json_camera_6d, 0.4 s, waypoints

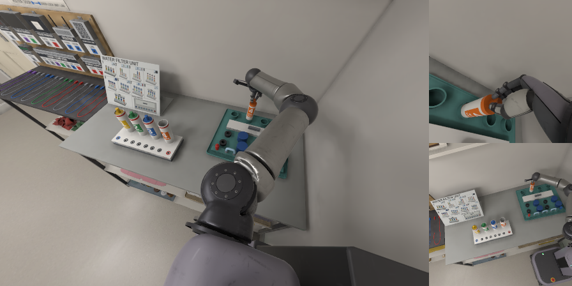R 216 -239 789, 0 58 81, 64 -62 45, 8, tips 13 28 104, 19 46 105, 5 50 105, -8 34 49. Base. Head -71 54. Camera 672, 0 -58 -82
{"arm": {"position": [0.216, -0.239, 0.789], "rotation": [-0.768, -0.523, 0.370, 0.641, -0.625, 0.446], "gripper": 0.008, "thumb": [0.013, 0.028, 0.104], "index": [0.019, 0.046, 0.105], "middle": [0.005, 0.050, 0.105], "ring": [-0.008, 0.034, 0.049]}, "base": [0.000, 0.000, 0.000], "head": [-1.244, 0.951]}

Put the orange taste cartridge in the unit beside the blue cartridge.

{"arm": {"position": [0.198, -0.256, 0.752], "rotation": [-0.772, -0.518, 0.368, 0.636, -0.632, 0.443], "gripper": 0.000, "thumb": [0.013, 0.037, 0.101], "index": [0.020, 0.043, 0.104], "middle": [0.005, 0.044, 0.103], "ring": [-0.008, 0.035, 0.048]}, "base": [0.000, 0.000, 0.000], "head": [-1.241, 0.951]}
